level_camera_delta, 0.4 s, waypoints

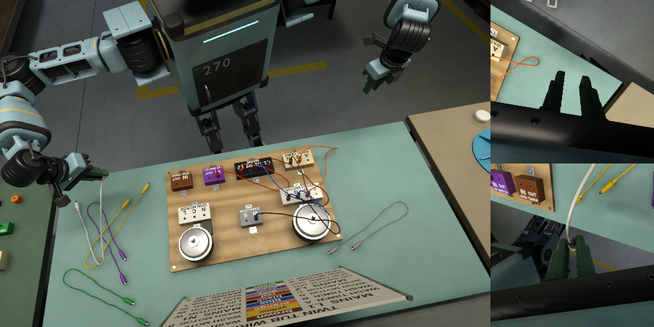R -469 747 378, 37 87 33, -78 49 -40, 12. L 360 681 629, -7 99 13, 89 1 46, 23. Base. Camera 916, -4 88 48, 100 5 0

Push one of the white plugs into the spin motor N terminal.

R616502481450477469488 L500500500 B500500500
